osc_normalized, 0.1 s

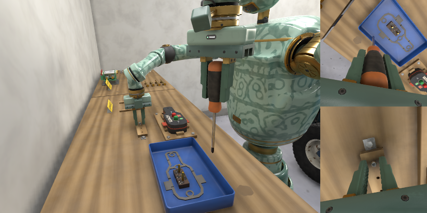R 574 -82 28, -1 1 -100, -100 -1 1, 20. L 445 338 263, -1 0 -100, 53 -85 0, 29. Base. Camera 619 662 375, -17 -92 -35, -98 20 -5

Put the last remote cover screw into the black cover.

[0.000, 0.000, 0.000, 0.000, 0.000, 0.000, 0.87, 0.000, 0.000, 0.000, 0.000, 0.000, 0.000, 1.00, 0.000, 0.000, 0.000]
